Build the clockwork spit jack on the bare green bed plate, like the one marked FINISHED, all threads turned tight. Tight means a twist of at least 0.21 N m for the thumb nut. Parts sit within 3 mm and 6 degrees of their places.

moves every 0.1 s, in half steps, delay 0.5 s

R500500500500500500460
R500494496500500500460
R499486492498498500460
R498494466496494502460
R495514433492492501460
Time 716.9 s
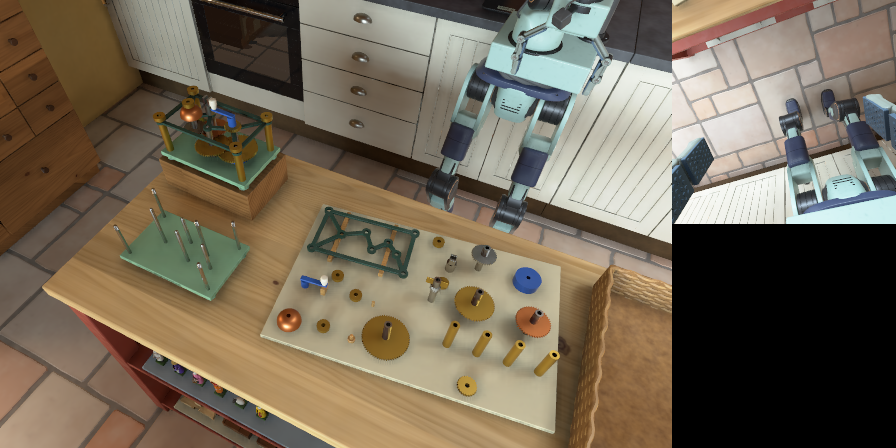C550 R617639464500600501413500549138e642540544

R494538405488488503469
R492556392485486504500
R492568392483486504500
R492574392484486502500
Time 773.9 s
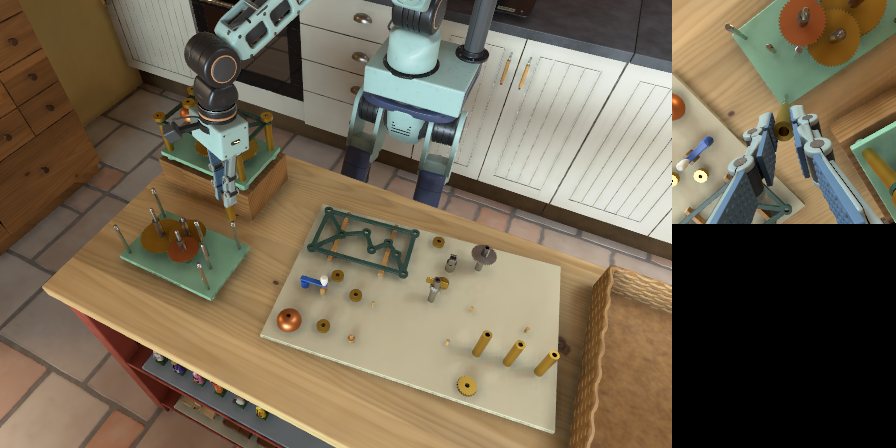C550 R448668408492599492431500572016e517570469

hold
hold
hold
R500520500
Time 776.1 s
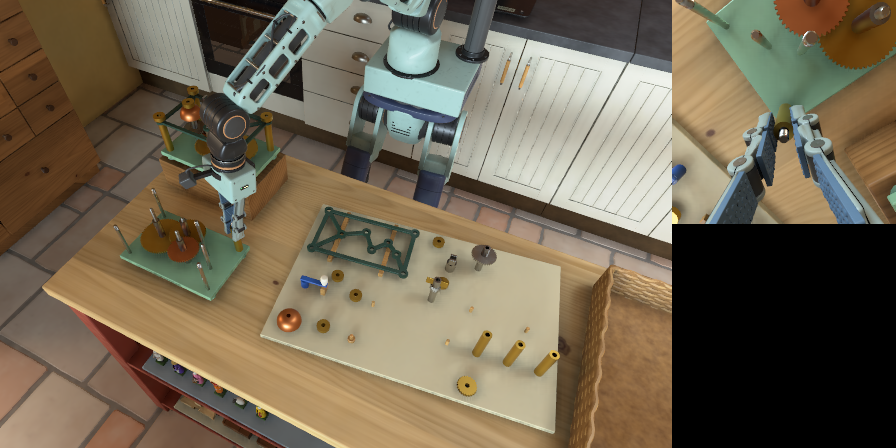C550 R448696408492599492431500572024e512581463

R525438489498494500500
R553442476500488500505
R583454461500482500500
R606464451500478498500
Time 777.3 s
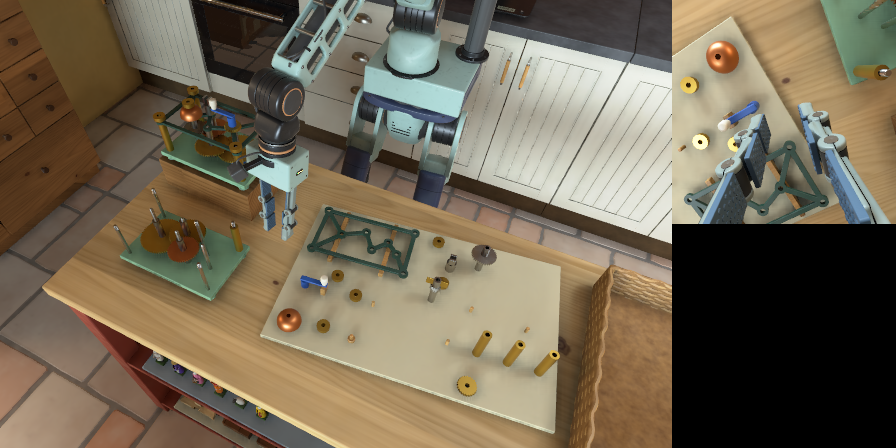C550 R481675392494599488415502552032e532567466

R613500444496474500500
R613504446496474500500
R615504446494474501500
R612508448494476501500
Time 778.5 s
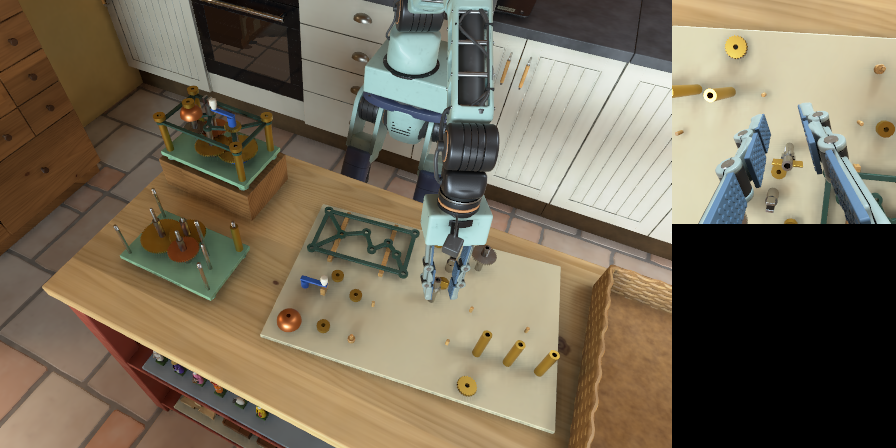C550 R556676356503598479400502495032e558579452

R498510498
hold
hold
hold
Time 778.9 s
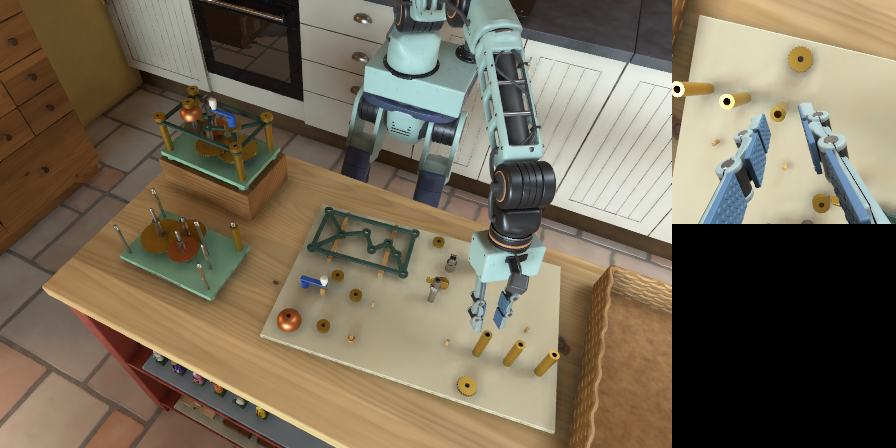C550 R574686347504597478402500482032e564590447

R500508500
R500518502502500498500
R500532502
R498540500
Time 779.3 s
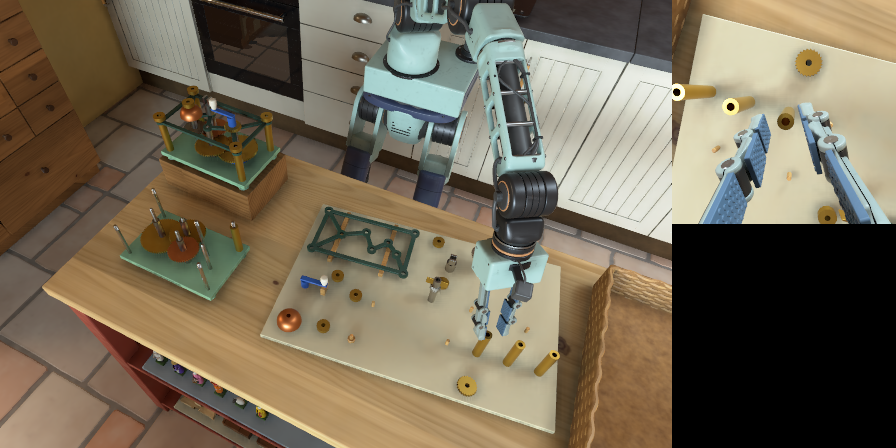C550 R574688347505597476402500482032e564590447

R500536500
R500526500
R500512500
hold
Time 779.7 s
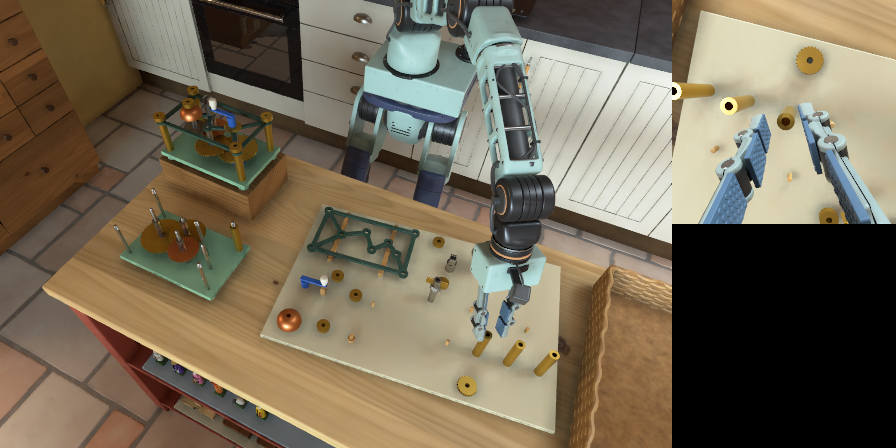C550 R574691347505597477402501482032e563591446

hold
R500500500500500500468
hold
hold
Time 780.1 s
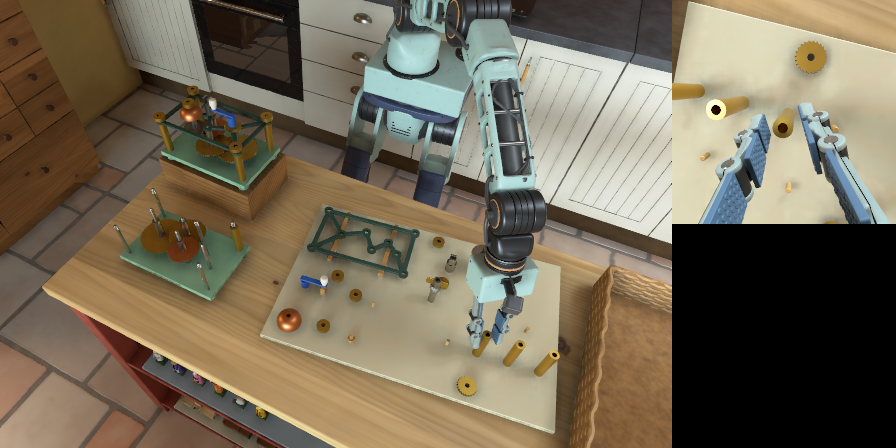C550 R574698347506597477402501482032e563595444

hold
hold
hold
hold
hold
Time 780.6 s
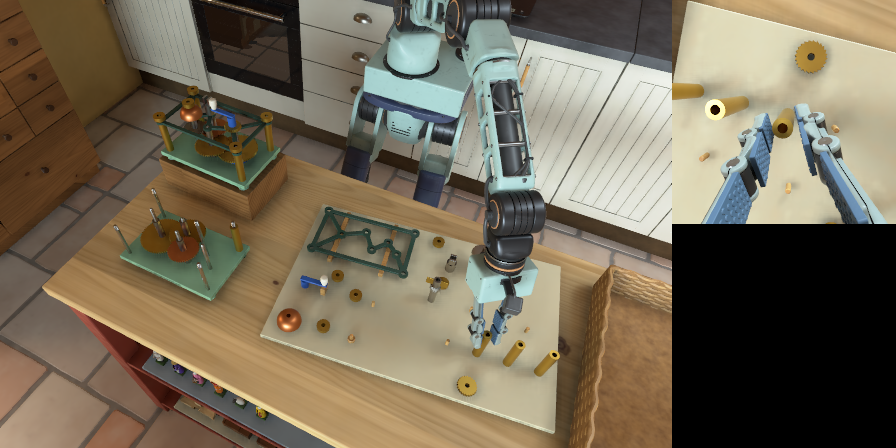C550 R574698347506597477402501482020e563595444

R500476500
R496452502
R479440510500504500500
R455446521500512500500e493448525
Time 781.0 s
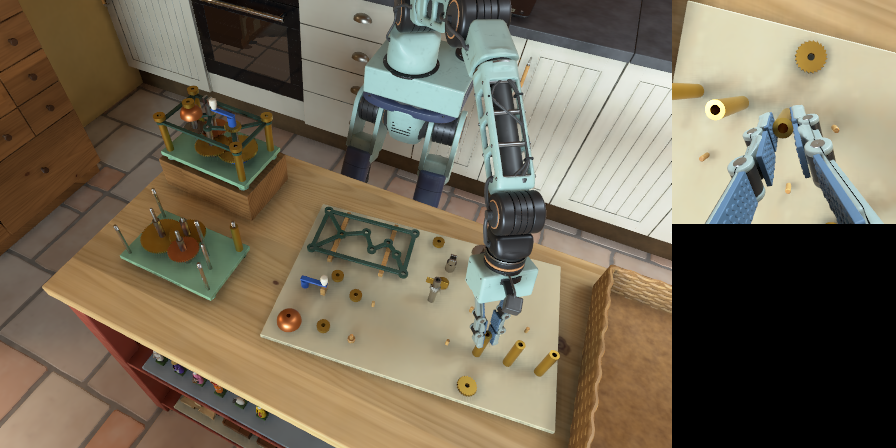C550 R574698347506597477402501482017e563595444

R426452534500518500500
R406458546502524500500
R396466551502526500500
R392470551502526500500
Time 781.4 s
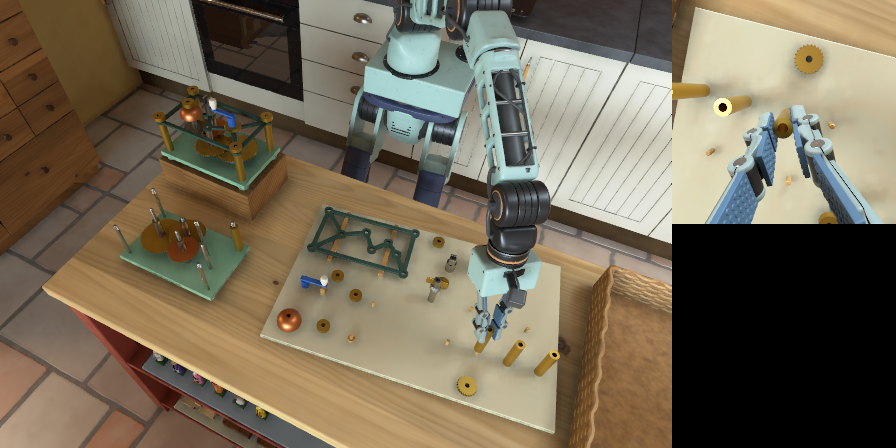C550 R572690348505597477401501483017e562590447

R392472553502528500500
R392474551502528500500
R392476551502526500500
R390478552502526500500
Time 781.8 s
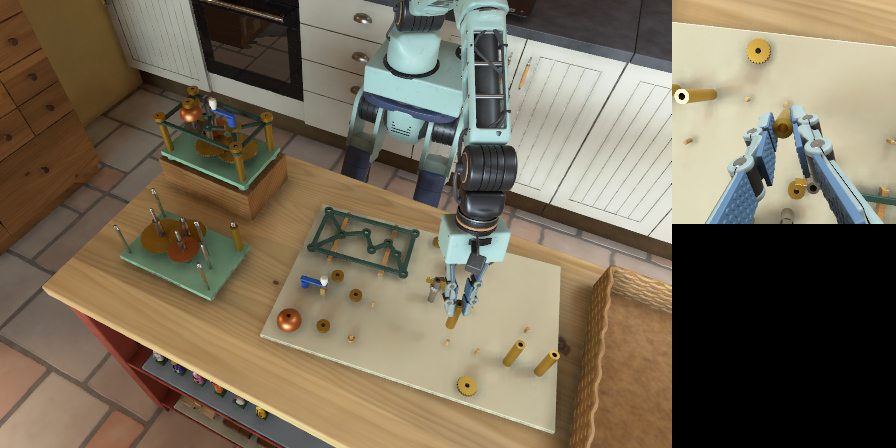C550 R553681357501597476400501500017e557576455

R390478552500528502500
R390480552500528502500
R390482552502528500500
R390482552502528500500
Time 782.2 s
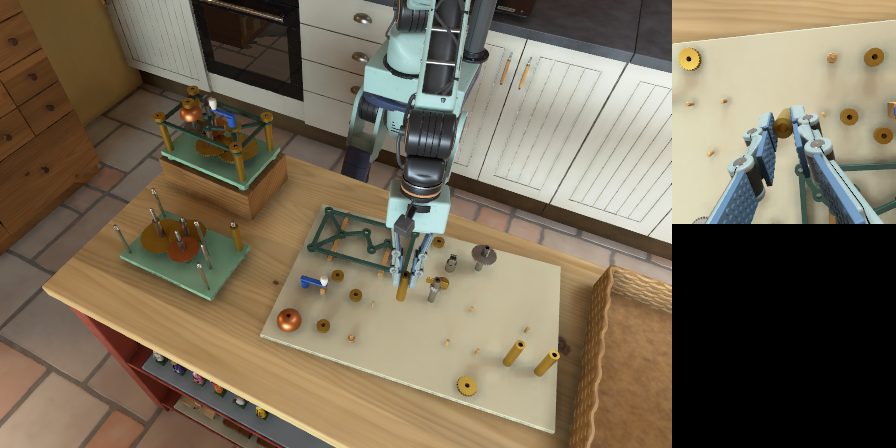C550 R529675369497597477402501520017e549567462

R392484553502528500500
R392484553500528500500
R392484551500526500500
R392486553500526502500
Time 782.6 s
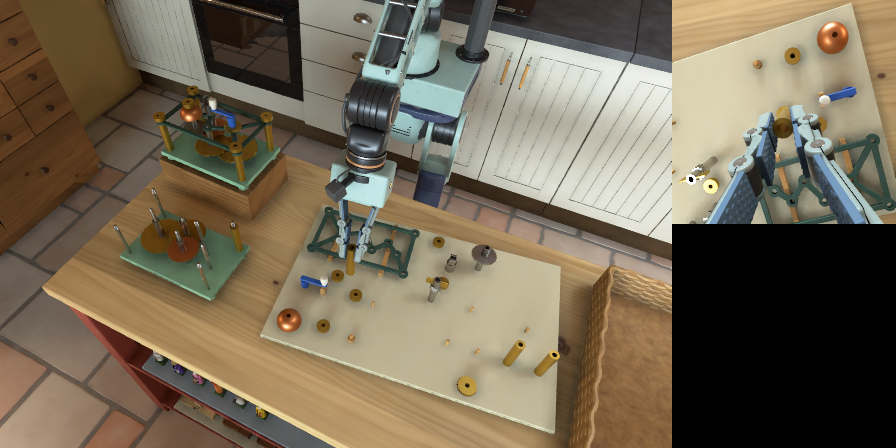C550 R508671379492597478407501538017e544563467

R392488553502528502500
R390488552502528502500e468512499
R388488552500528500500e464514498
R394490551500526500500
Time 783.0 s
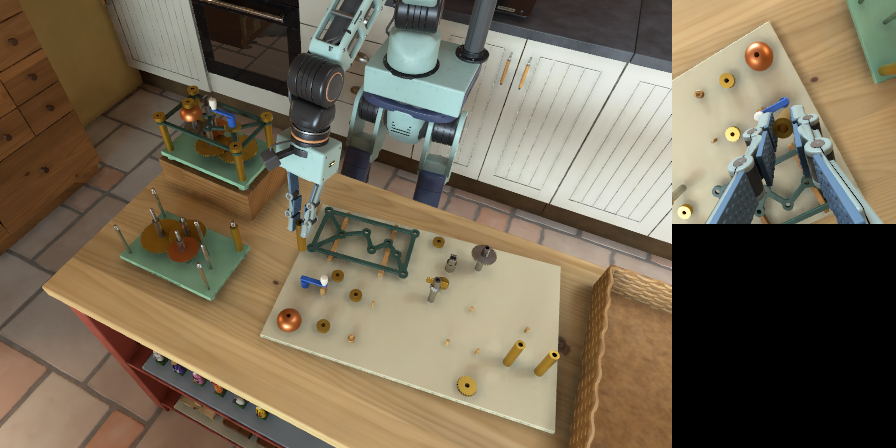C550 R484668391488597481418501557017e537561471

R390490552500528502500
R392492553500528502500
R392492553500528502500
R390494552500528502500
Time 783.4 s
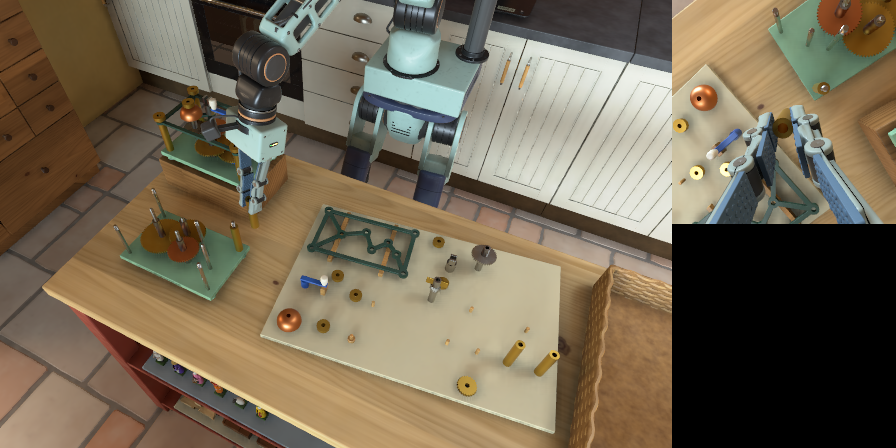C550 R456665404484597485433500574017e527563472

R390500552500528502500
R390504552500526502500
R394510551500526502500
R409518542500522502500
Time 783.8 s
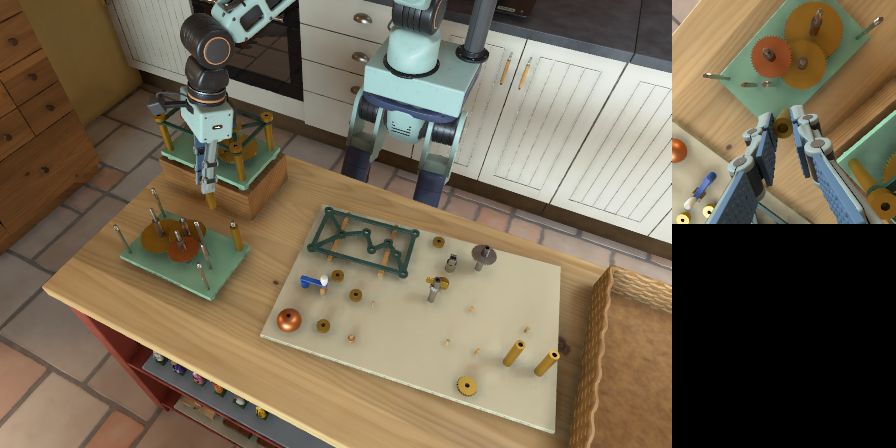C550 R432663416481597489451500587017e516569472

R443520528500514502500
R475516511500506502500
R494506501
hold
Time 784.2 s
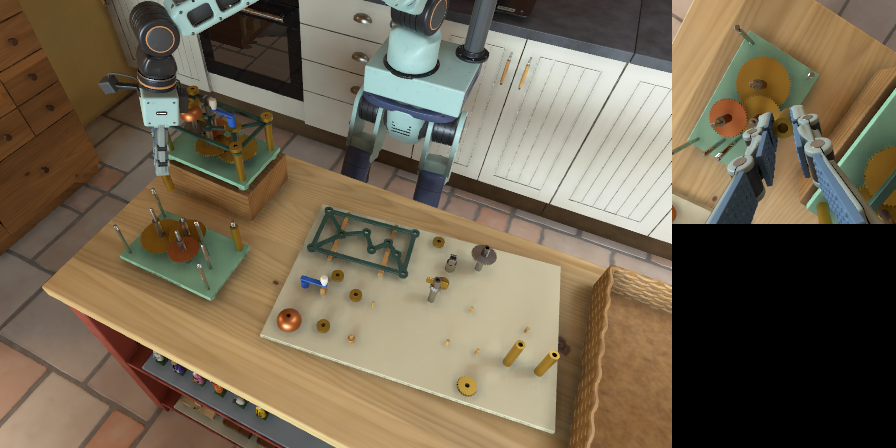C550 R408664428479598494469500595017e501580473

hold
hold
R502504500498500500500
R502510500
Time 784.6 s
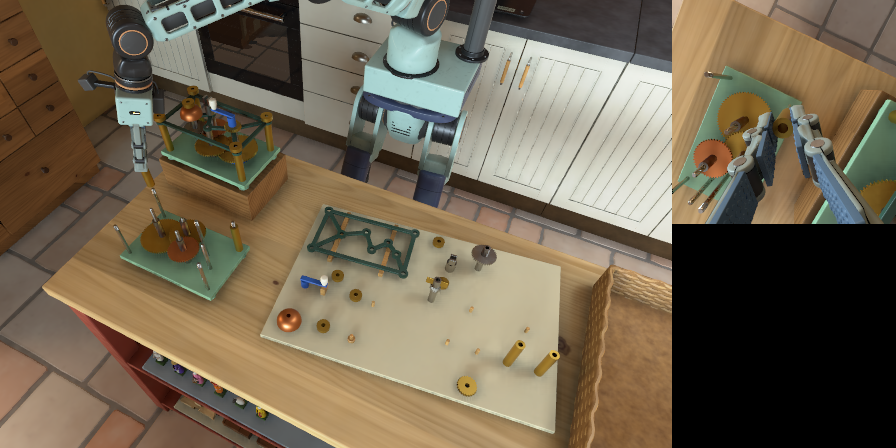C550 R400668432478597495476499597017e495587474

R502514502498500502500
R502516500
R500512500
R500510500
hold
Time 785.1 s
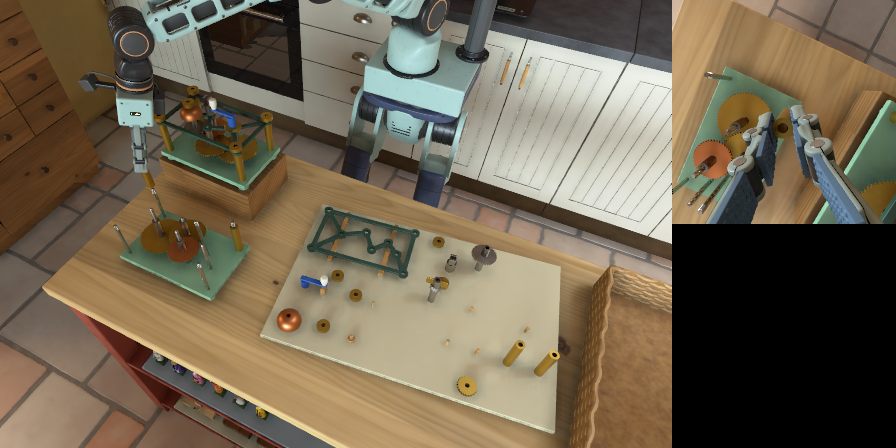C550 R401668432478597495476500597017e495586474

hold
hold
R500520500
R500542500
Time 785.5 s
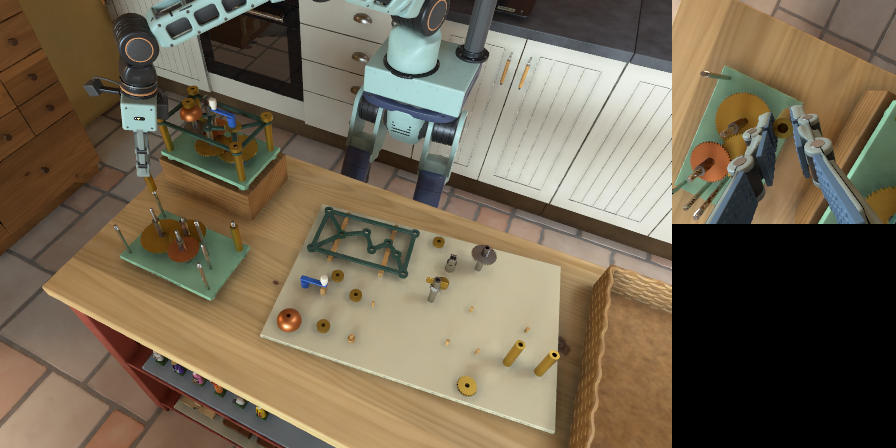C550 R401672432477597494476500597017e495586474

R498562500
R498568498
R500574500
R500566498
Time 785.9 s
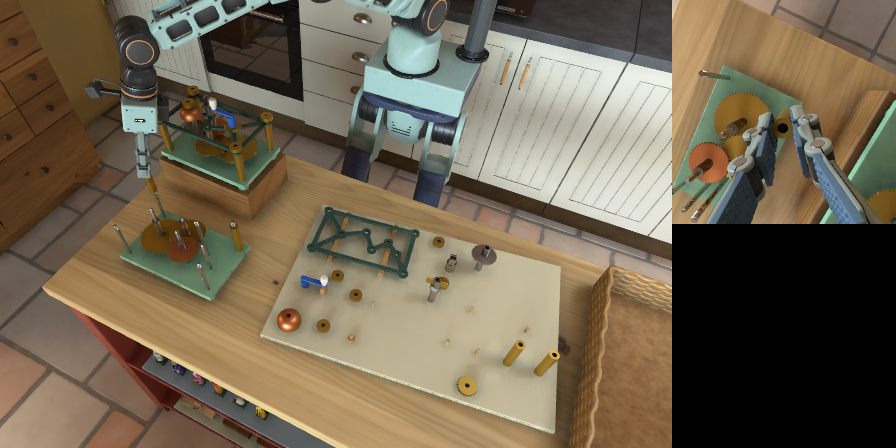C550 R401672432477597494476501597017e495586474

R500548498
R500524498
R500508498
hold
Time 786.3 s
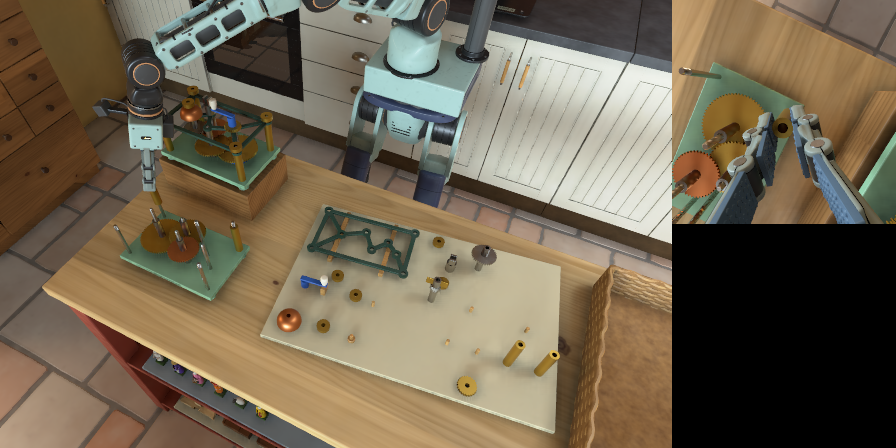C550 R401685432477597494476500597017e493591472

hold
R500504498500500498511
hold
hold
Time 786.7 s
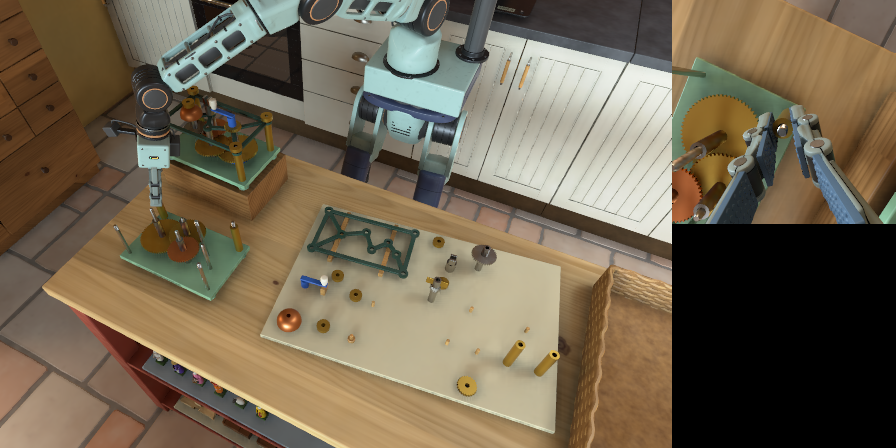C550 R401695432477597494476500597016e492595471

hold
R500484502
R500462502
R504440498
R515430496500498500500
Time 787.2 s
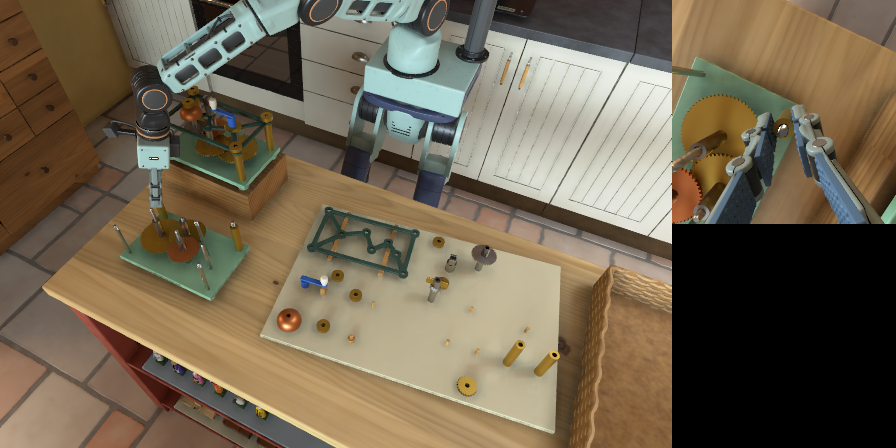C550 R401696432477597494476501597023e492596471

R538436484500490498505
R574454468500480496500e551446492
R600472453502474496500e564444487
R613480446502472496500e565446491
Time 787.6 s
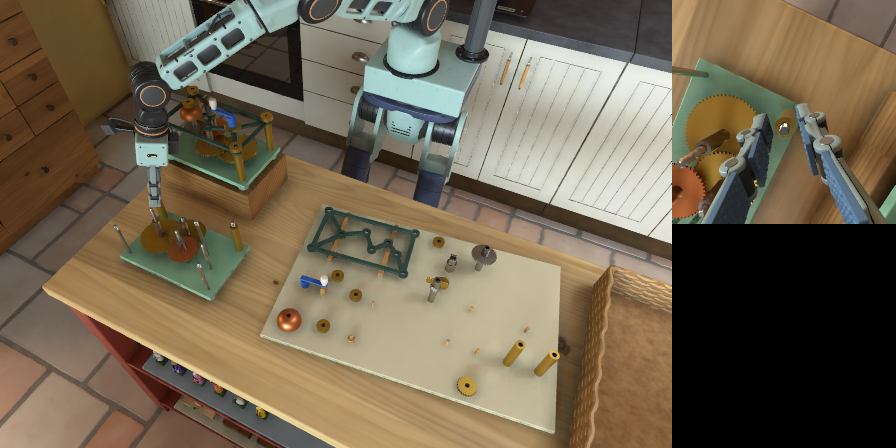C550 R401692432477597494476501597027e492594471

R612486448502472496500
R610492448500472496500
R612494448500470496500
R615494446500470496500
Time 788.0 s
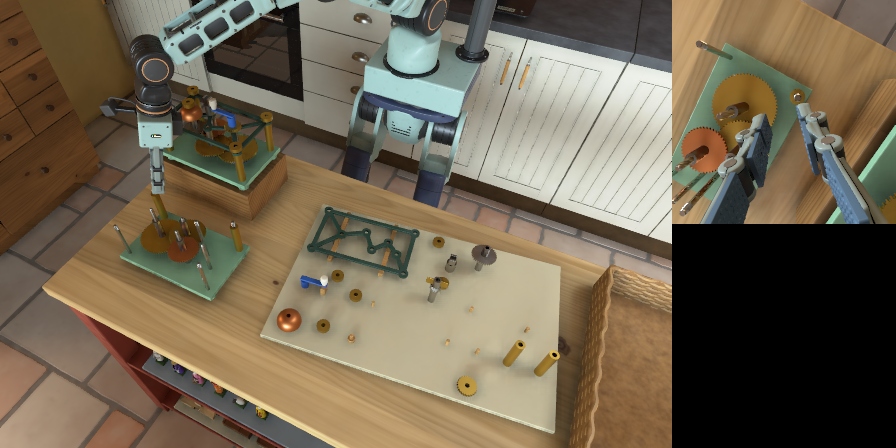C550 R409679428479597492468501595032e499584471

R610494448500472496500
R610498448500470496500
R614498448498470498500
R614498448498472498500
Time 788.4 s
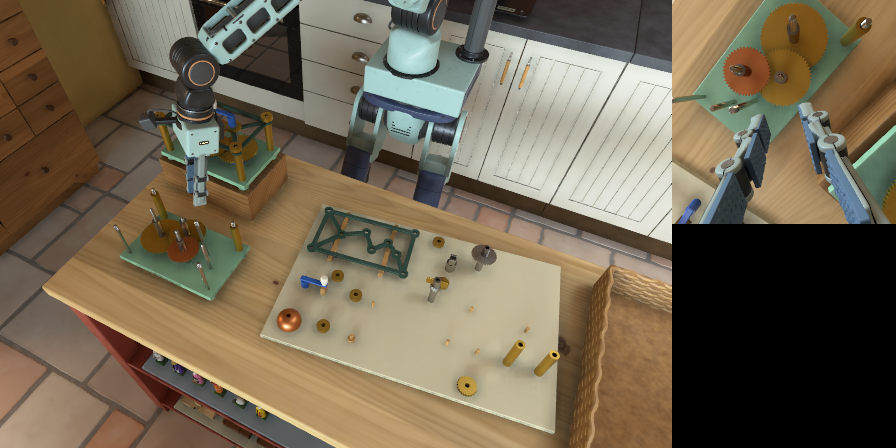C550 R437675414484598488446502584032e516570470

R615500446498470498500
R613502446498470498500
R613502446496470498500
R610500448496472498500
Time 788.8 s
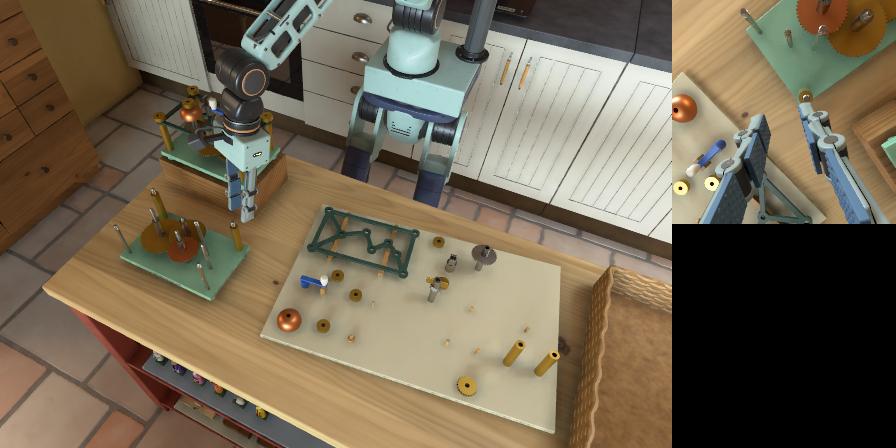C550 R459674404488598485430502572032e524566470

R612502448496472500500
R615504446496470500500
R612506448496470500500
R610506448496470500500e536512480
